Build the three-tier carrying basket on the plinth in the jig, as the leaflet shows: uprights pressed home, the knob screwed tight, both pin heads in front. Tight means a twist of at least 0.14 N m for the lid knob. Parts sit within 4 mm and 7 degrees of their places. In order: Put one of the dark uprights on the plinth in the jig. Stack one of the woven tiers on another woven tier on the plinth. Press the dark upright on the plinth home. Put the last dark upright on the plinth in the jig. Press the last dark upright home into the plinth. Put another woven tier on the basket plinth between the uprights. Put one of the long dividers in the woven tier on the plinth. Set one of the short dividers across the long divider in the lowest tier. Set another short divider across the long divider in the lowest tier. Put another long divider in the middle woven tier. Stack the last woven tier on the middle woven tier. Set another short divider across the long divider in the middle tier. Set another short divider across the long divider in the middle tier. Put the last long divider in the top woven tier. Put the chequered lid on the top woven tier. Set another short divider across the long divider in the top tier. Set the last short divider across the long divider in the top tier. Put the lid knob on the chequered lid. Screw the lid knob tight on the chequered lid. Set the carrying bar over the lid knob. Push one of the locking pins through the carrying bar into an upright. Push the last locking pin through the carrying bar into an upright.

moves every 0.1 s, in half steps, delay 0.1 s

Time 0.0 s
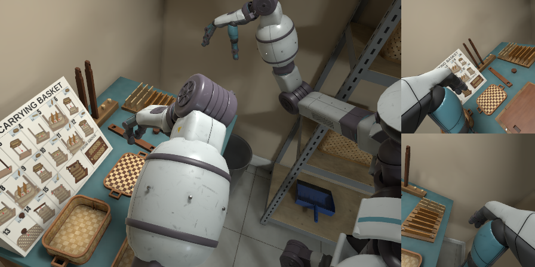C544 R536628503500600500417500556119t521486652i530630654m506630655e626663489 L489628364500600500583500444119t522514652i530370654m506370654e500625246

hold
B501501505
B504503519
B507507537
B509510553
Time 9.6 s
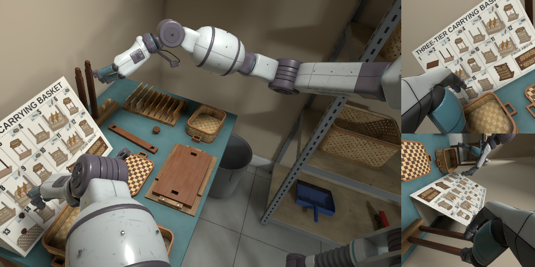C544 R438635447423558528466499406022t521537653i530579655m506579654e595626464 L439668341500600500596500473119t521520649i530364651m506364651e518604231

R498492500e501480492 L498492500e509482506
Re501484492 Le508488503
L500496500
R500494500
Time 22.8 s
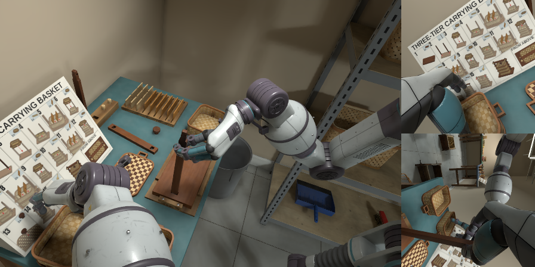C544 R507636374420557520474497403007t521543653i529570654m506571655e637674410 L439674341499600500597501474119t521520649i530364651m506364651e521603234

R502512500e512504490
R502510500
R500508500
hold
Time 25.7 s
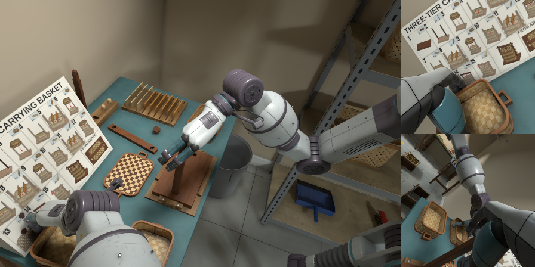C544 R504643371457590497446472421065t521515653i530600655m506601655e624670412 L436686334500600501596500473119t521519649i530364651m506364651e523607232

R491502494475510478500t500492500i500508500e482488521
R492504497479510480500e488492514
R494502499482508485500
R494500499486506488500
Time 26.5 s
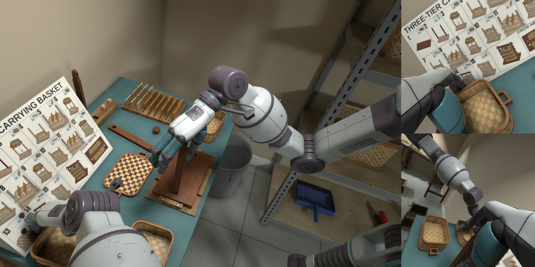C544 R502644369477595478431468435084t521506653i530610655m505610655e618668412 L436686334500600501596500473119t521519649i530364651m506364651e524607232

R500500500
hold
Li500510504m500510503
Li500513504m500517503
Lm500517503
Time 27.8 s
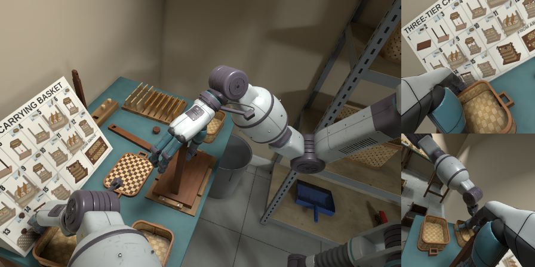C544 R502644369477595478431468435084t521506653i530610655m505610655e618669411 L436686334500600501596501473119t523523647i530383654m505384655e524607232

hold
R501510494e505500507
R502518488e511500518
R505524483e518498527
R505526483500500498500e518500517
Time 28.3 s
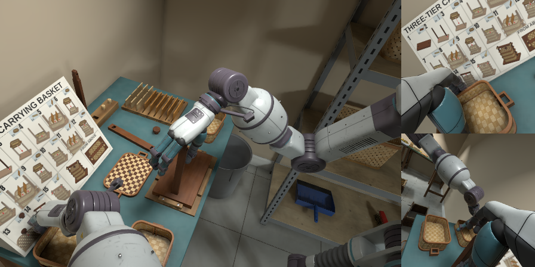C544 R502645368477595478431469435084t521506653i530610655m505610655e619669413 L436686334500600501596501473119t523524647i530383654m506385654e523607232

R504526490
R501524494
R500522498
R500526500
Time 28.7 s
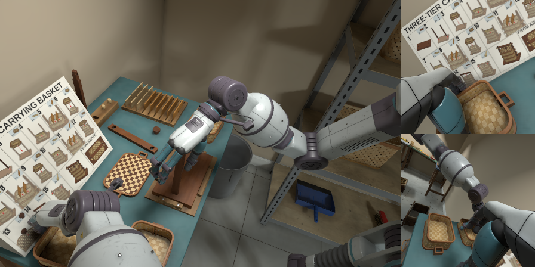C544 R503651365478595479431469435084t521506653i530610655m506610655e622669415 L436686334500600501596501473119t523524647i530383654m506385654e523607232

R500530502
R500536498
R501536496
hold
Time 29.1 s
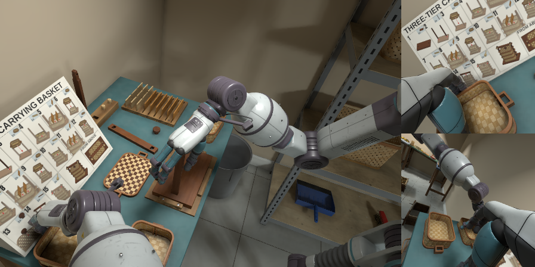C544 R503651366479595479431470434084t521506653i530610655m506610655e622668416 L436686334500600501596501473119t523524647i530383654m506385654e524607232

hold
hold
R501524496t500504500i500498500m500496500 L496488501
R501510496t500508500i500494500m500493500 L498476502
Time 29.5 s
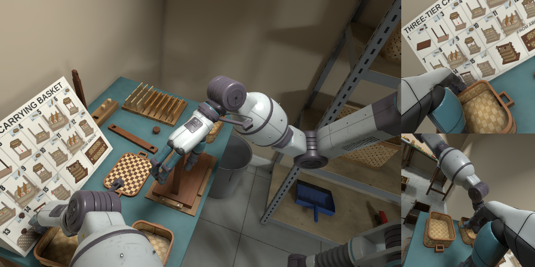C544 R503651366479596480431471434084t521506653i530610655m506610655e621668416 L436687334500600501596501473119t523524647i530383654m506385654e524607232

R499482496t500510500i500491500m500490500 L504458499502502500500e497474483
R499450496t500511500i500490500m500490500 L517444495504506499500
R501416496t500511500i500489500m500489500e464484500 L543436487507512495500
R502404498t500510500i500489500m500489500e449478504 L568440483511518492500
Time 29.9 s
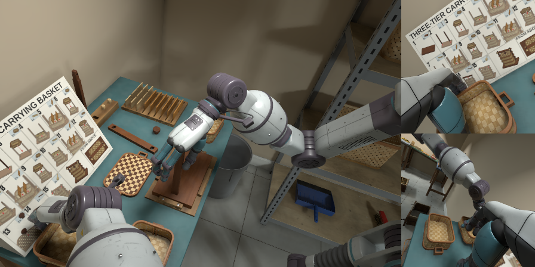C544 R503649365480596479431471434068t521514653i530602655m506601655e619667417 L437681334500600502596501472119t523524647i530383654m506385654e523603228

R502404498t500509500i500489500m500489500e444474507 L580442479514522490500
R498412500t500509500i500489500m500489500e444470511 L587442478516524488500
R498430502t500509500m500494500e452472510 L593446477518528489500
R495448507502498500500t500510500i500494500m500494500e462476512 L595452477520530487500
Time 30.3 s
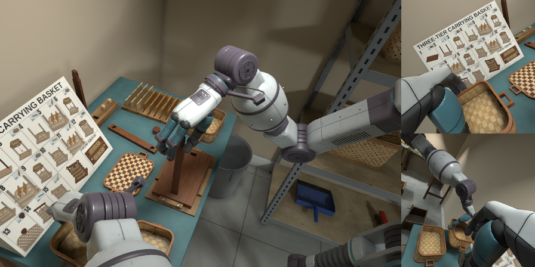C544 R503626365477595479431469435039t522527653i530587655m506585655e607662418 L454666331506599511591499458119t523524647i530383654m506385654e529596213

R485464520507496505500t500500499i500497499m500498499e469476519 L591456478518528487500
R472476538515496510500t500504499i500493499m500495499e475472530 L580460481518526487500
R456488558520494513500t499501500i500498500m500499500e477468541 L567470485516522488500
R444490570526492516500t500501500e478462547 L552476490512518490500
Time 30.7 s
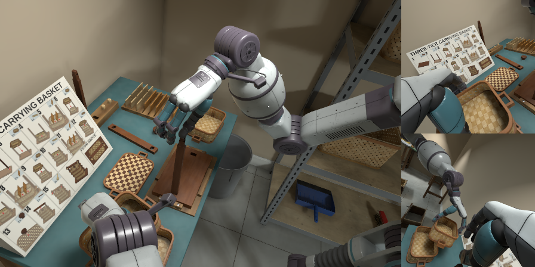C544 R500618369474595483433470432026t522533653i530580654m506580654e600656422 L473656327516596521580500440119t523524647i530383654m506385654e538590198

R437496579529490519500t500507499i500497499m500498500e482460550 L535484494507512493500
R434496583529490521500t500502500i500501500m500501500e486462546 L521490495505508495500
R434500583529490521500t500502500i500498500m500499500e489466543 L511498498
R432502580529490521500t500498501i500502501m500501500
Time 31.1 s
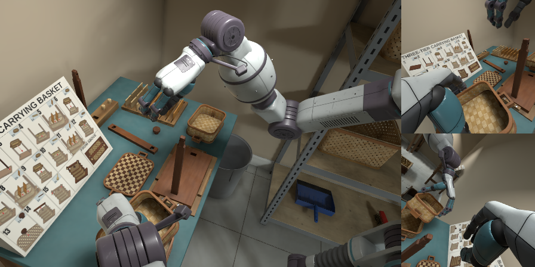C544 R486616386462593500442476422019t522539652i530577654m506578654e596648432 L482652325522594525574501433119t523524647i530383654m506385654e542587193

R432508580527490521500
R432512580527490521500
R431520578529488523500
R427526573529488523500e501486516
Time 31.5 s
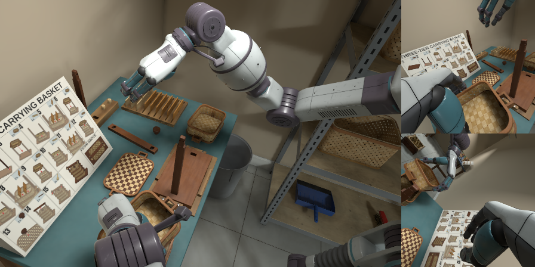C544 R471617404448584514452485414022t522537653i530579655m506579654e594641440 L482652325523594526573501432119t523524647i530383654m506385654e542587193

R426538567526490525500e501494506
R425544563524490524500e502498502
R425552561521490522500e498500500
R424550559517492521500
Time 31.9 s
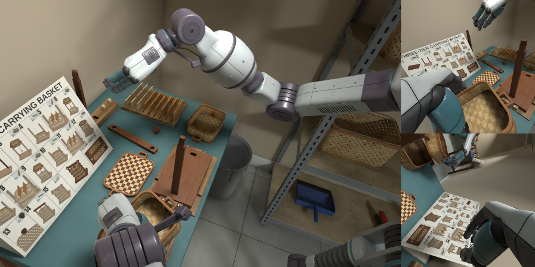C544 R456622417435572524460494409022t522537653i530579655m506579654e593638443 L482652325523594526573501432119t523524647i530383654m506385654e542587193

R428548555514494516500
R435540550510496514500
R445532538505498509500
R455530525501500504500
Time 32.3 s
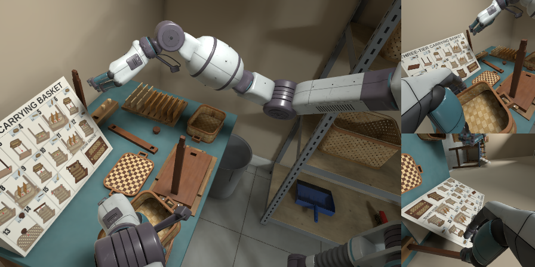C544 R440631430425560527466500406022t522537653i530579655m506579654e590636442 L482652325523594526574500432119t523524647i530383654m506385654e542587193

R469522513
R481514505
R492508501
hold
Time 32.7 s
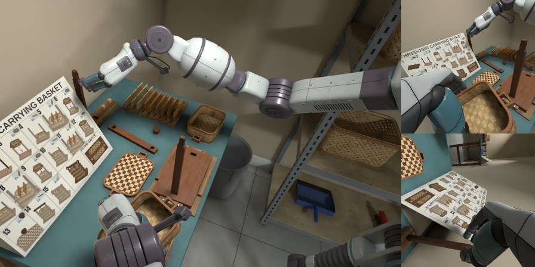C544 R431636436423558528466500406022t522537653i530579655m506579654e585634440 L482652325523594526573500432119t523524647i530383654m506385654e542587193

hold
hold
R500502498
hold
R500502498
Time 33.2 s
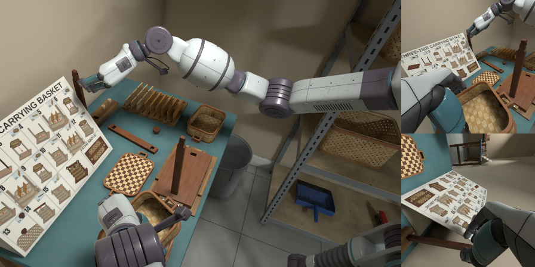C544 R430637435423558528466500406022t522537653i530579655m506579654e585634440 L482652325523594526573500432119t523524647i530383654m506385654e542587193

R500502498
hold
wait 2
Re498508486
Re491518468
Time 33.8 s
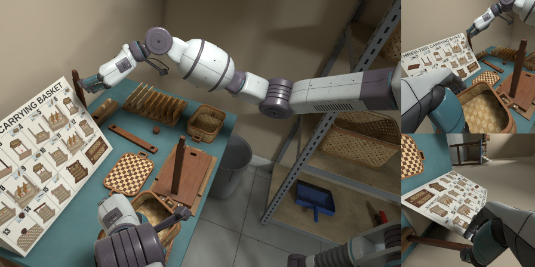C544 R430637435423558528466500406022t522537653i530579655m506579654e585634440 L482652325523594526573500432119t523524647i530383654m506385654e542588193

Re487524455
Re486524451
Re487518457
hold
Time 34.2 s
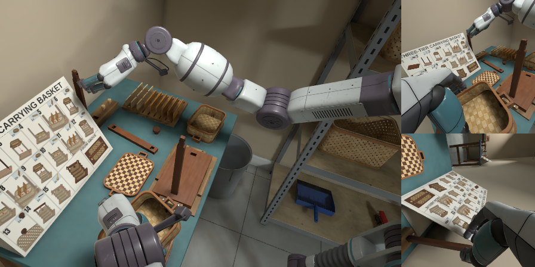C544 R430637435423558527466500406022t522537653i530579655m506579654e583638432 L482652325523594526574500432119t523524647i530383654m506385654e542588193

hold
hold
hold
R500502500
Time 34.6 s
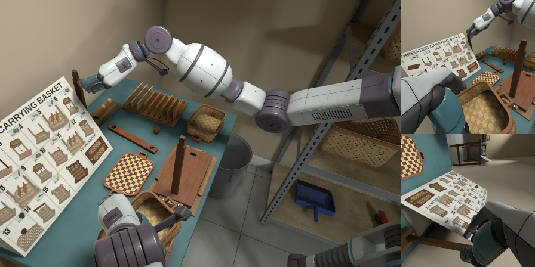C544 R430637435423558528466500406022t522537653i530579655m506579654e582639429 L482652325523594526573500432119t523524647i530383654m506385654e542588193

hold
R497502495504500501500
R491504492506500499500
R481512493506500499500
R470520499506500499500
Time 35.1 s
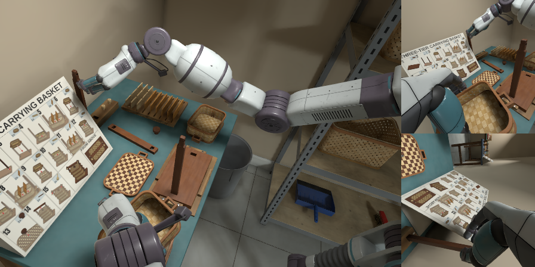C544 R430638434423557529466502406022t522537653i530579655m506579654e581639429 L482652325523594526573500432119t523524647i530383654m506385654e542588193

R463526506
R464522510
R474520510
R485512508
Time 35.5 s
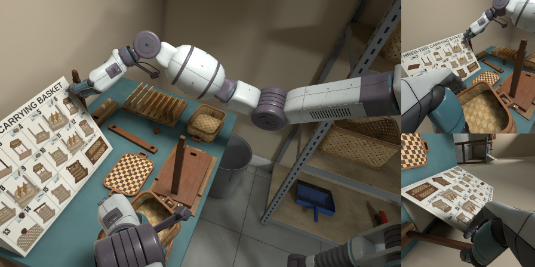C544 R422643435424557531466505406022t522537653i530579655m506579654e576635427 L482652325523594526574500432119t523524647i530383654m506385654e542588193

R493508503
hold
R498502500m500502501
hold
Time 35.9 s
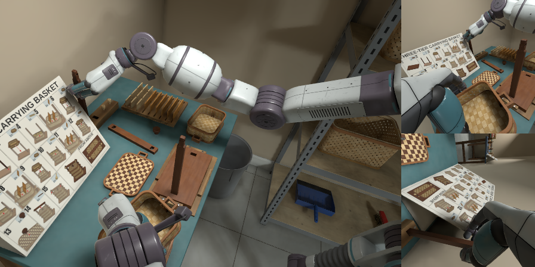C544 R420644436423557531466505406022t522537653i530579655m506578654e575634427 L482652325523594526573500432119t523524647i530383654m506385654e542588193

hold
hold
R500498500
R500498502m500499500
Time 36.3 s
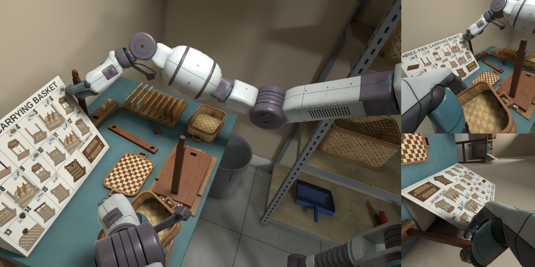C544 R420644436424557531466505406023t522536653i530579655m506580655e575634427 L482652325523594526573500432119t523524647i530383654m506385654e542588193

hold
hold
hold
Rt500504500i500496500m500496500
Rt500506500i500494500m500494500
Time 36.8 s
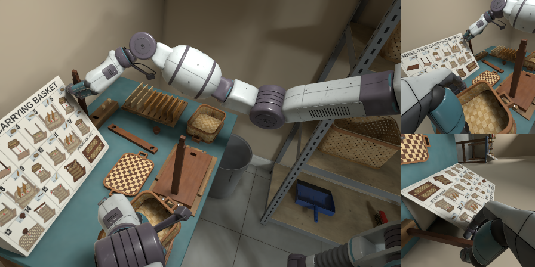C544 R420644436424557531466505406022t522537653i530579655m506579655e575634427 L482652325523594526573500432119t523524647i530383654m506385654e542588193

Ri500494500m500494500
Rt500505500i500494500m500494500
Rt500505500i500494500m500494500
Rt500500499m500499500
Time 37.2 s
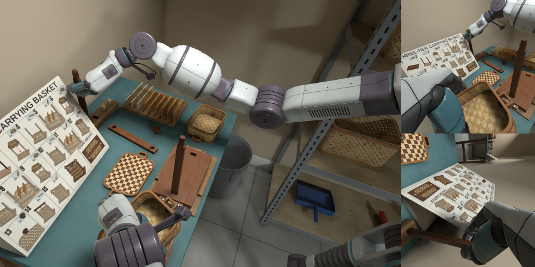C544 R420644436424557531466505406010t522542654i530572655m506572655e575634427 L482652325523594526573500432119t523524647i530383654m506385654e542588193

Rt500507498i500496498m500498498
Rt501513496i500493497m500497498
Rt501518494i500491496m501495497
hold
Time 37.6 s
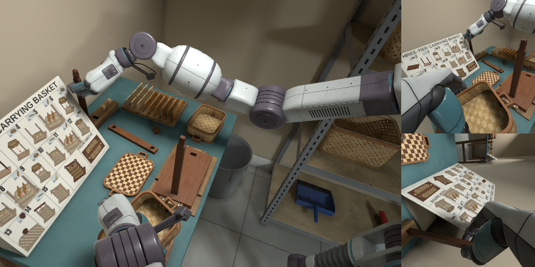C544 R420644437424557531466505406008t522543653i530570655m505571655e575634427 L482652325523594526574500432119t523524647i530383654m506385654e542588193

R500494500t501516495i499490496m500494498
R500484500i499489496m500494498
R500470500
R502454500
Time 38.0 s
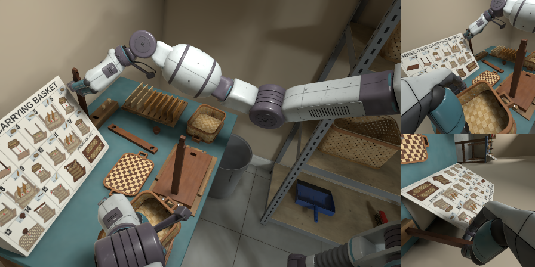C544 R420642437423557531466505406007t522543653i529570655m506571655e575633427 L482652325523594526573500432119t523524647i530383654m506385654e542588193

R508450499
R519456497
R538470492e521518505
R561480488
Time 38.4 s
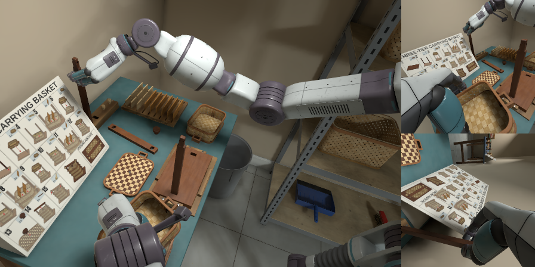C544 R423633436424557531466505406007t522543653i529570655m506571655e574632429 L482652325523594526573500432119t523524647i530383654m506385654e542588193

R582484483498500500500
R596490481
R602492480e577554514
R605494478e579552511
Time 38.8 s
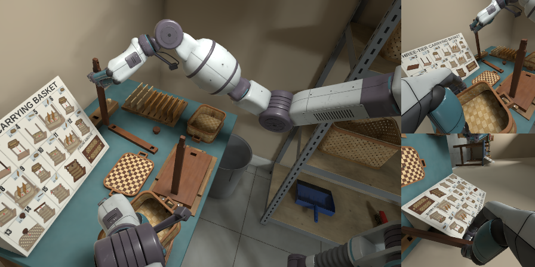C544 R441629433424557531466504406007t522543653i529570655m506571655e586641432 L482652325523594526573500432119t523524647i530383654m506385654e542588193

R607496479498498500500e579548511
R607496479
R607498479498498500500
R605498478496498501500e582536507
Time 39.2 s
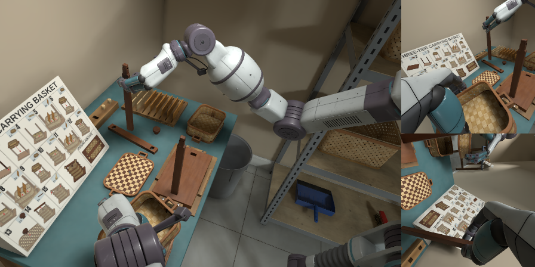C544 R464628428423557530466504406007t522543653i529570655m506571655e603651435 L482652325523594526573500432119t523524647i530383654m506385654e542588193

R607500479e583534503
R607500479e585530504
R605500478498498500500e586526504
R605502476e587524502
